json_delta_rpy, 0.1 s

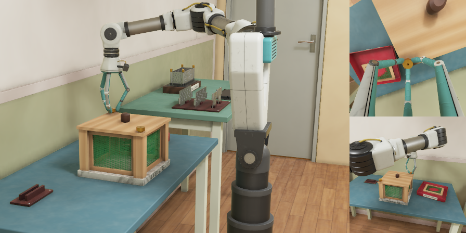R 603 -347 961, 0 0 -100, 83 56 0, 23, tips 0 -17 198, 16 9 199, -15 9 199. Base. Camera -210 1549 1407, 28 -93 -22, -96 -29 2

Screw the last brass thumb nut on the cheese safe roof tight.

{"arm": {"rotation": {"roll": -0.2, "pitch": 0.0, "yaw": 0.2}, "grip": 0.04, "thumb": {"thumb_x": 0.0, "thumb_y": -3.9, "thumb_z": 1.5}, "index": {"index_x": 6.8, "index_y": 3.2, "index_z": 2.9}, "middle": {"middle_x": -6.3, "middle_y": 3.5, "middle_z": 3.0}}}
